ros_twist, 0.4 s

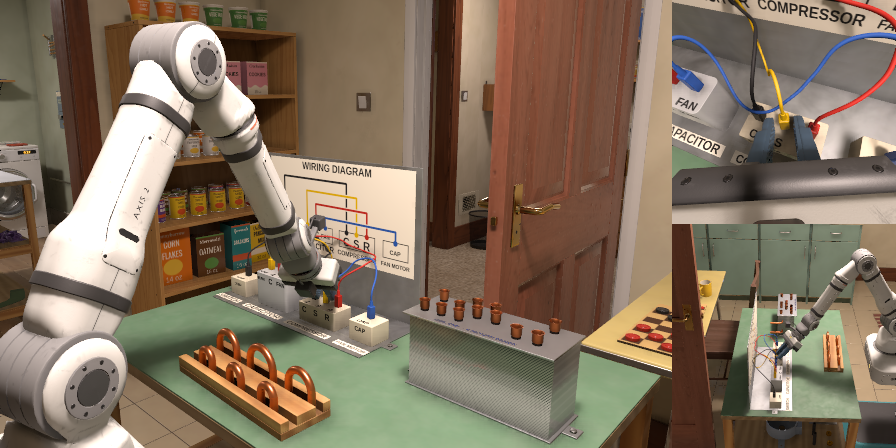R 638 195 889, 65 32 -69, 43 -90 0, 21. Base. Camera -118 -631 1296, 67 70 -23, 72 -69 -1

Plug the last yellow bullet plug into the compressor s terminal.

twist: {linear: {x: -0.061, y: -0.029, z: 0.041}, angular: {x: 0.00, y: 0.00, z: 0.00}}
gripper: {position: 0.021}
cmd_vel: {linear: {x: 0.000, y: 0.000}, angular: {z: 0.000}}
